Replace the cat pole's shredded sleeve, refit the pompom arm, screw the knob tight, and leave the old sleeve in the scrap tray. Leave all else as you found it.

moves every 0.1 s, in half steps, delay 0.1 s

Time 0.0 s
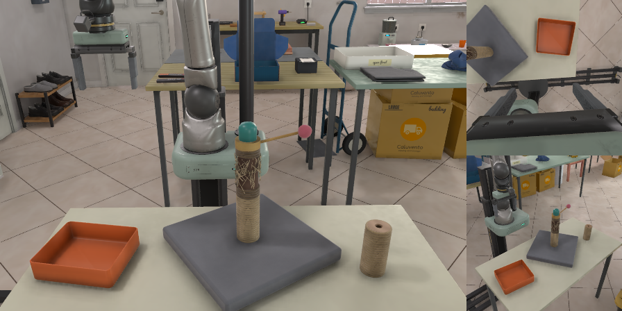C525 R428564481500600500400500499110e469504561

hold
B500505500
B500517500
B501532500
B501545500
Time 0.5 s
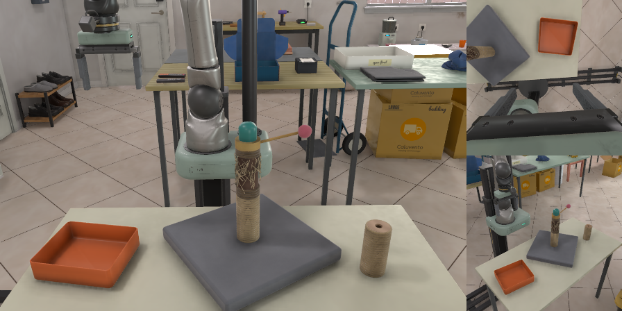C525 R432564481500600500400500499110e472504561

B500552500
B501551500
B501544500
B500532500
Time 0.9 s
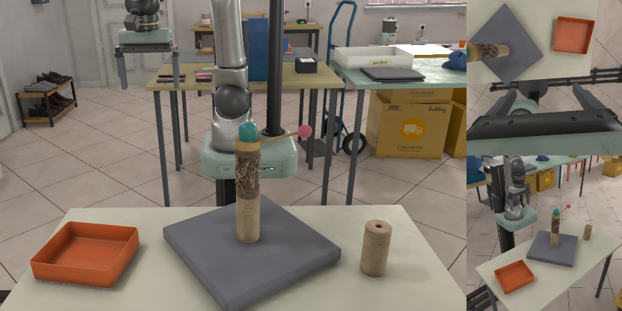C525 R455564481500600500400500499110e493504561

B500516500
hold
hold
hold
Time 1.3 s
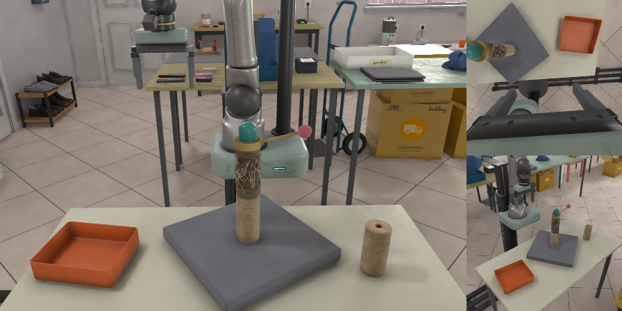C525 R461564481500600500400500499110e503504561

hold
hold
R507502497500510500471
R514502492500526500500
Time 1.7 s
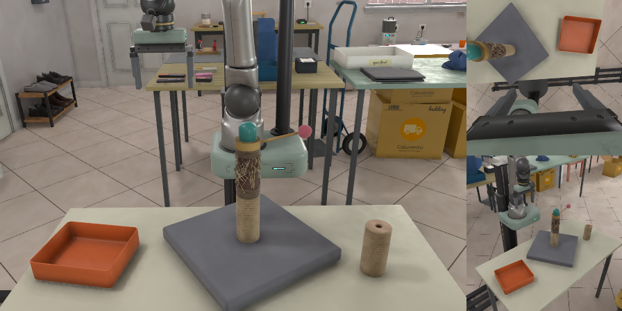C525 R461564481500600500400500502095e502504561

R526504488500546500500
R536506485500562500500
R542506482500572500500
R545506481500576500500
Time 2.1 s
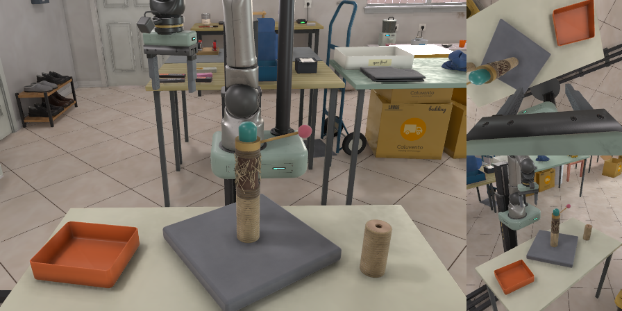C525 R467565478500600500408500538081e503504561

R545508481500580500500
R545508481500580500500
R545506481498578499500
R545506481498578499500
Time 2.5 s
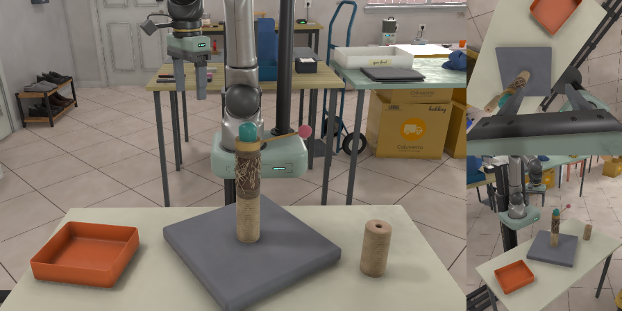C525 R477567474500600500446499584081e504504560

R543506480500580500500
R544506478500580500500
R545506481500580500500
R545506481498578499500
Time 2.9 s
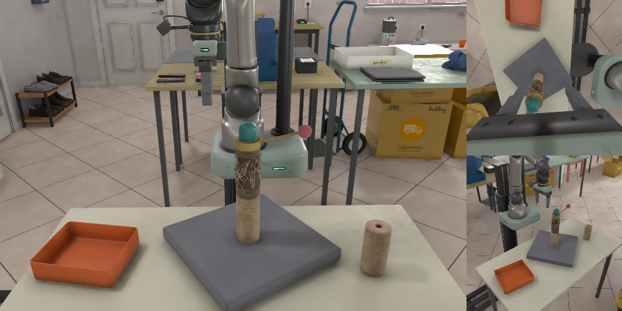C525 R487568469500600500504500600081e505504558

R546506480498578499500
R545504481500580500500
R545504481500580500500
R543506480500578500500
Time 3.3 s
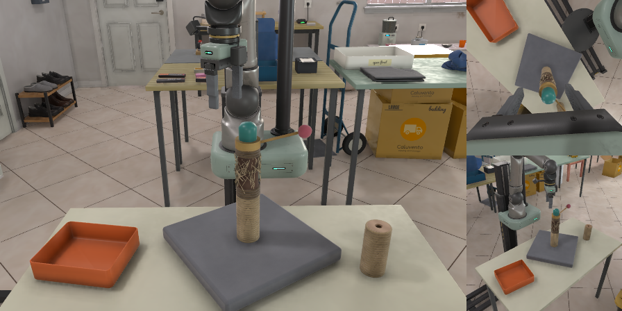C525 R497569465500600500561500580081e506505555

R542506482498578499500
R537506483498574499500
R523506491500552500500
R510508495500528500500
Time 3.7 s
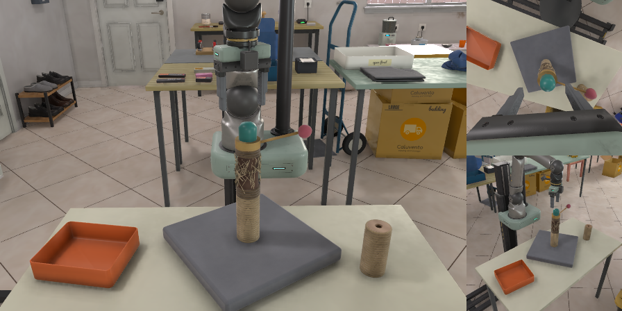C525 R506571461500600500595500532081e508506551

R504506498500518500500
R503506499500516500500
R504506498500516500500
R504506498500516500500
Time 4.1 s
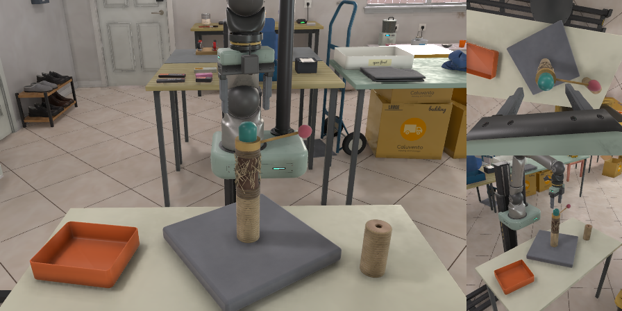C525 R507572460500600500598500519081e508506550

R504508498501516498500e514500497
R503508499501516498500e525502497
R504508500500514500500e532502499
R500506500499512502500e536504499
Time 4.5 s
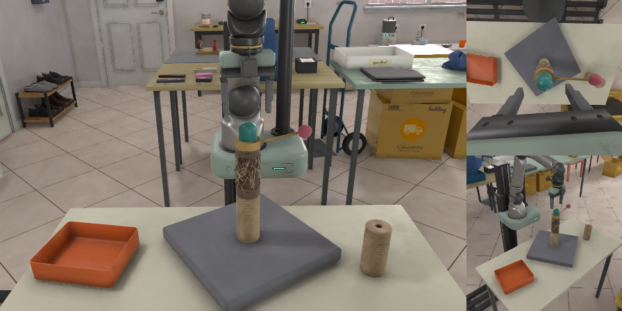C525 R508574460500600500600500507081e513506550

R500506500500512500500e540504497
R501506498500512500500e537504497
hold
hold
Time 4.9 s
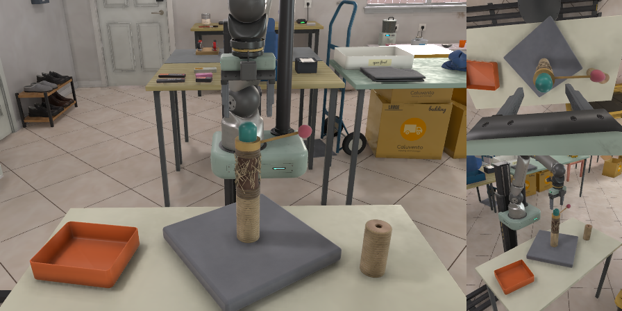C525 R508575460500600500600500500081e519507549

R497498501500502500500
hold
R500500500
R500502500500500500477
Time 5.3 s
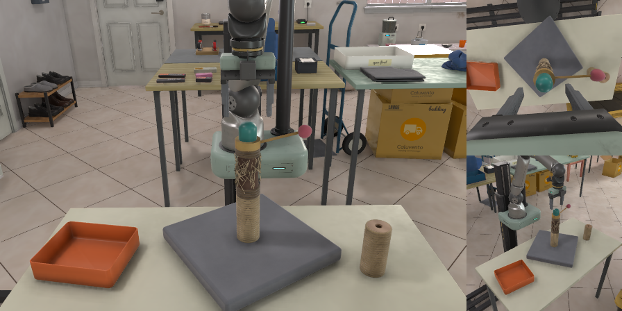C525 R508575460500600500600500499081e519507549

R500512500
R500524500
R500542500
R500552500
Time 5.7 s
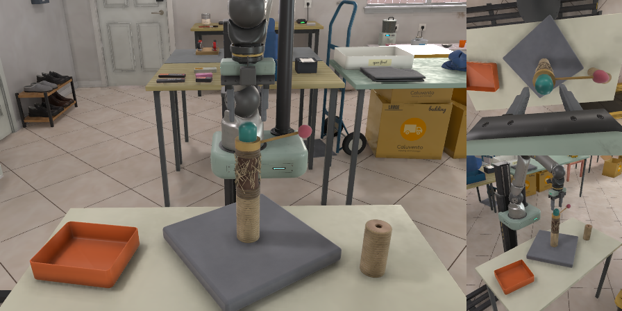C525 R508579460500600500600500499058e519507549

R500544500
R500530500
R500514500
hold
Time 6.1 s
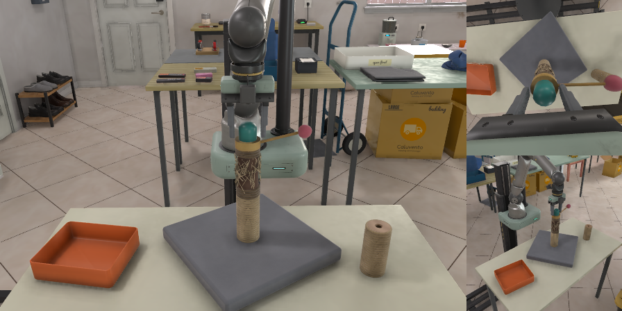C525 R508588460500600500600500499058e521508547

R500500500
R500500500500500500460
R500500500500500500460
R500500500500500500460
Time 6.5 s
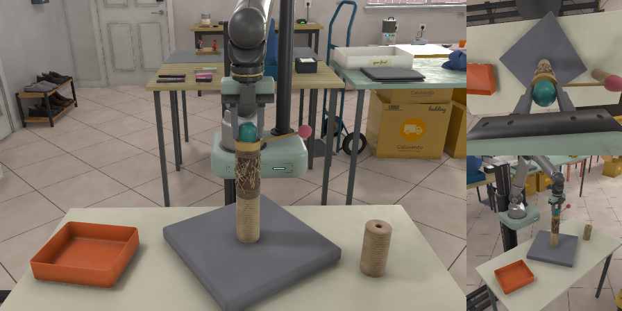C525 R508588460500600500600500499040e521508547

R500500500500500500490
R500500500500480500490
R500500500500446500490
R500500500500418500500
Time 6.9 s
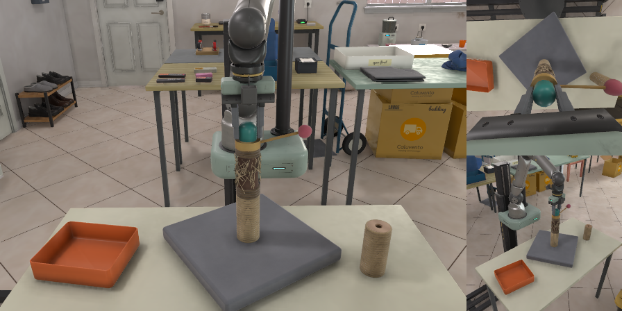C525 R508588460500600500599500511040e521508547

R500500500500400500500
R500500500500394500500
R500500500500392500500
R500500500500392500500
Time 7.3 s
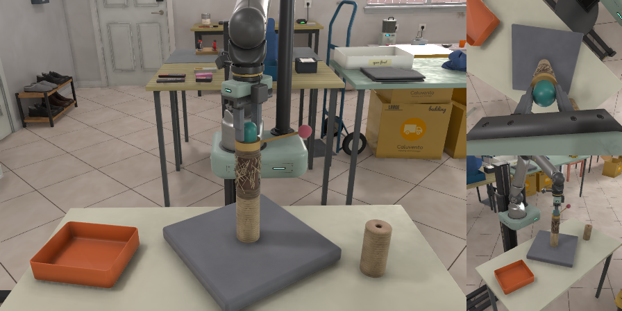C525 R508588460500600500564500577040e518507547

R500498500500392500500
R500498500500392500500
R500498500500392500500
R500498500500392500500
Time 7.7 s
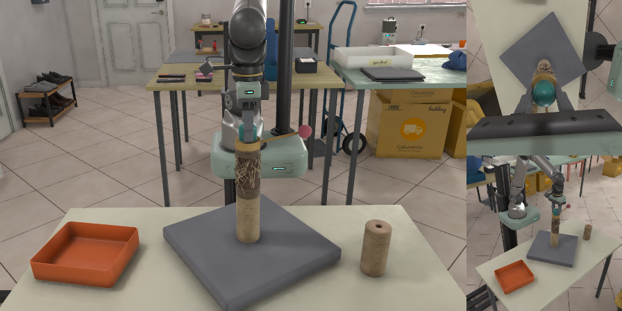C525 R508588460500600500476500597040e515507547

R500498500500392500500
R500498500500392500500e500500500
R500498500500392500500
R500498500500392500500
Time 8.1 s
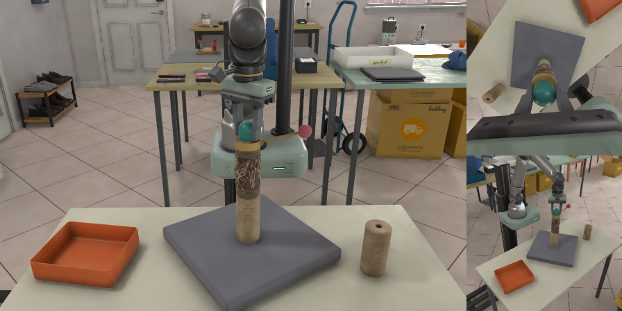C525 R508587460500600500412500548040e515507547

R500498500500392500500
R500498500500392500500
R500498500500392500500
R500498500500392500500
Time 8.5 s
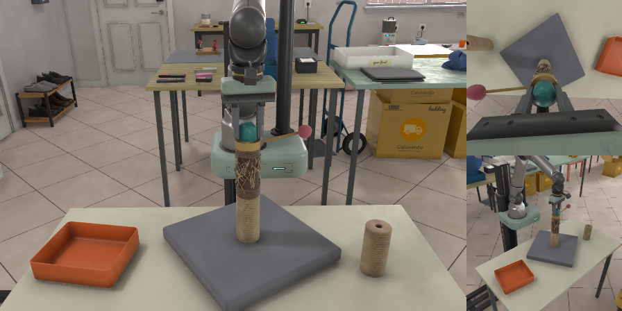C525 R508587460500600500403500478040e513507547

R500496500500392500500
R500496500500392500500
R500496500500392500500
R500496500500392500500
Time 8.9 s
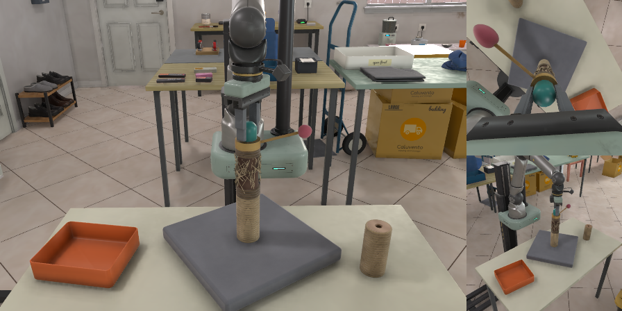C525 R508587460500600500460500408040e512507548

R500496500500392500500
R500496500500392500500
R500496500500392500500
R500496500500392500500
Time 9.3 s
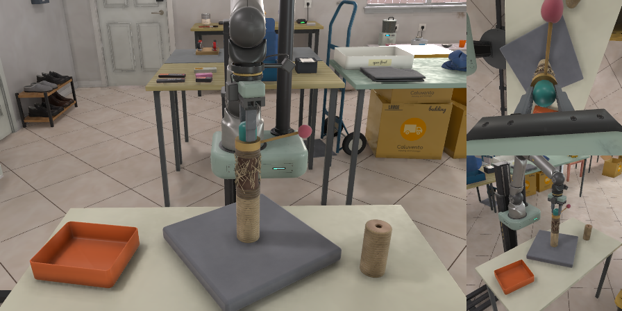C525 R508587460500600500531500405040e511507548

R500496500500392500500
R500496500500402500500
R500496500500420500500
R500496500500432500500
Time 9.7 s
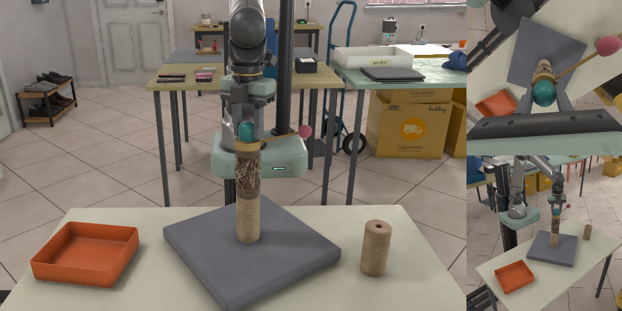C525 R508587460500600500588500453040e509507548

R500496500500440500500
R500498500500460500500e481500500
R500498500500480500500e467500500
R500498500500486500500e463502498
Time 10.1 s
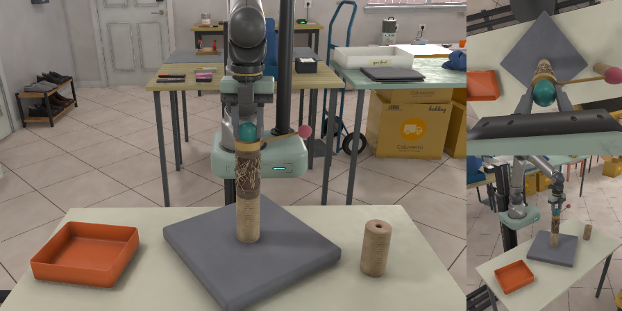C525 R508587460500600500599500489040e507507548

R500498500500488500500e464502496
R500496500500488500500e463502498
R500498500500486500500e462504497
R500498500500486500500e463506495
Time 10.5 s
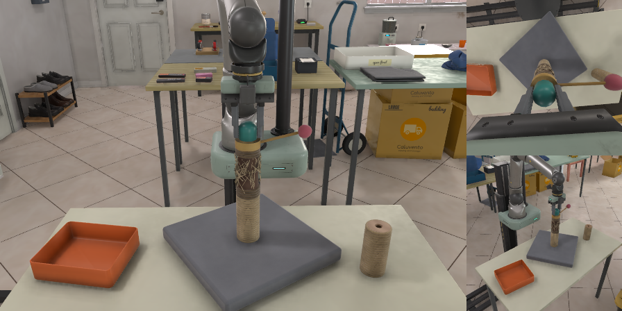C525 R508587460500600500600500499040e499507547

R500496500500488500500e464506496
R500496500500488500500e465506495
R500496500500488500500e465508495
R500496500500488500500e467508496
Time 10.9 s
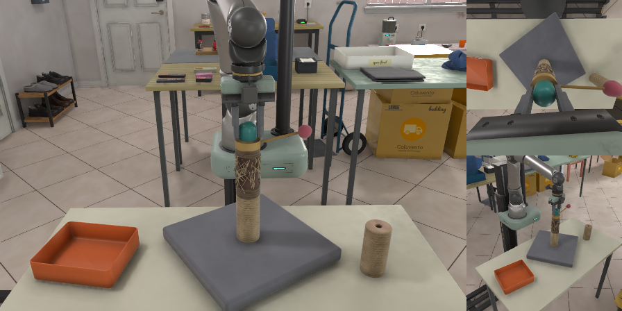C525 R508587460500600500600500509040e491508546

R500496500500486500500e468508494
R500494500500488500500e468508494
R500494500500492500500
hold
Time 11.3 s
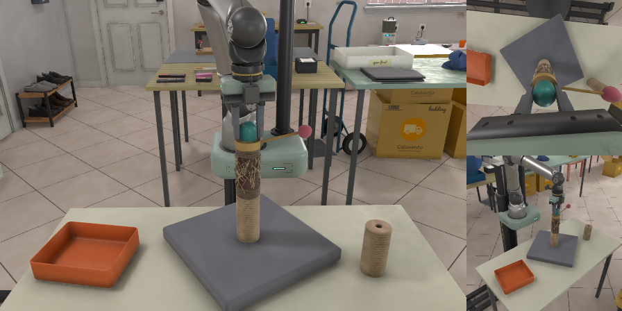C525 R508587460500600500598500518040e484510545

hold
R500494500500500500511
hold
hold
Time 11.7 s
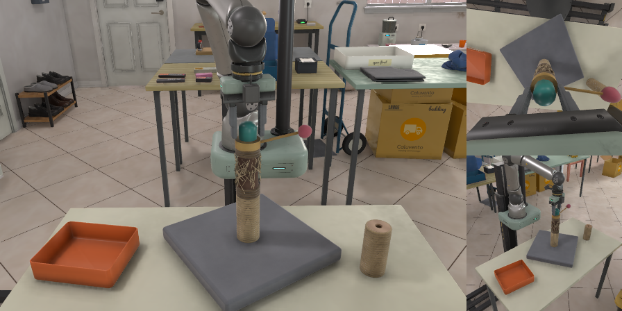C525 R508586460500600500598500518051e483510545

hold
R500502500500516500500e491504499
R500502500500550500500e496502500
R500500500500580500500
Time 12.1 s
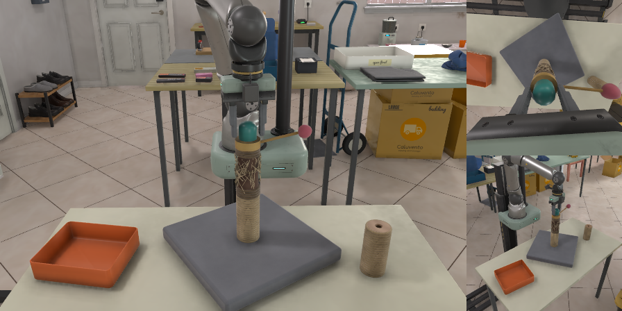C525 R508587460500600500600500508051e483511545

R502500501500598500500
R502500501500606500500
R500500500500608500500
R500500500500608500500
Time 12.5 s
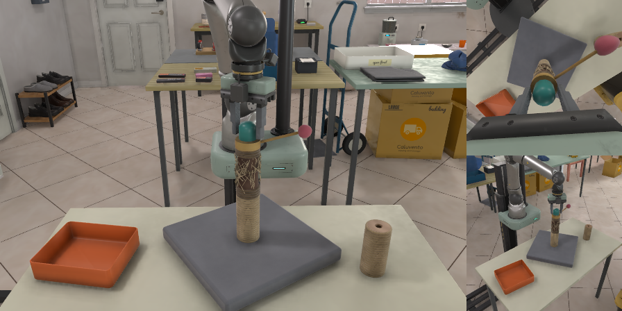C525 R508587460500600500578500437051e488509546

R500500500500608500500
R500500500500608500500
R500500500500608500500
R500502500500608500500
